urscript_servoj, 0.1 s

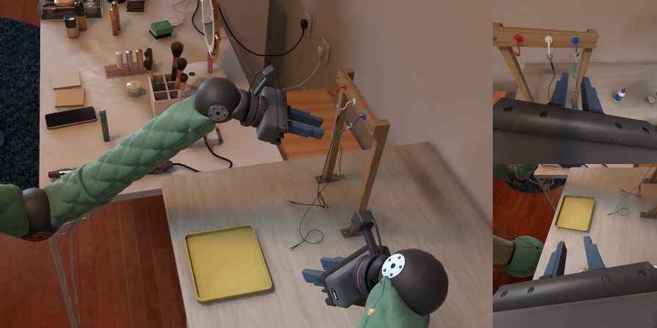R joints 60 29 -47 85 -78 89 -59, 856 -63 247, -21 70 -68, 96 28 -1, 30. L joints 36 18 -11 100 -151 58 -7, 988 228 291, 90 -31 -29, -36 -93 -10, 22. Torso joints 698. Camera 510 -527 994, 29 67 -68, 93 -36 5
servoj([1.0549, 0.5127, -0.8253, 1.4787, -1.3604, 1.5536, -1.0262]) # right
rq_move(184) # right
servoj([0.6365, 0.3069, -0.1906, 1.7487, -2.6302, 1.0160, -0.1269]) # left
rq_move(203) # left
set_torso([0.698])

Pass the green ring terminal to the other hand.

servoj([1.0549, 0.5124, -0.8255, 1.4777, -1.3606, 1.5537, -1.0269]) # right
servoj([0.6270, 0.3433, -0.1878, 1.8242, -2.5953, 1.1832, -0.0686]) # left
rq_move(187) # left
